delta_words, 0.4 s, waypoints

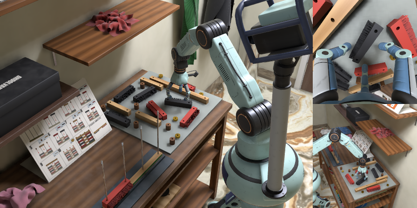R 109 1206 1631, -1 100 0, -24 0 -97, 74, tips 0 -45 147, 39 23 147, -39 23 147. Base. Camera 1289, 0 61 79, 100 1 0

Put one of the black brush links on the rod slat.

R left 1 down 48 near 1 open 1t500500500i500500500m500500500
